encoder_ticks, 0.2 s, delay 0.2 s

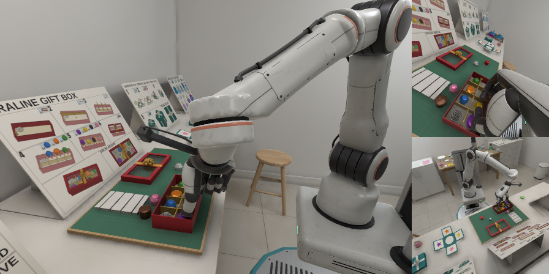R joints -53 14 104 -64 98 115, 460 294 34, 19 5 -98, 23 -97 -1, 9, tips 25 44 155, 25 86 157, 9 62 96, -14 59 85, -31 58 78. Torso joints 323. Base. Camera 280 673 358, 34 -88 -33, -93 -37 3
1440,2207,3235,1316,3166,3357,9,25,44,155,25,86,157,9,62,96,-14,59,85,-31,58,78,323,0,0,2048

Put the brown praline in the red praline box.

1440,2207,3235,1316,3166,3357,14,25,41,155,24,92,157,9,62,105,-14,56,92,-30,55,84,323,0,0,2048
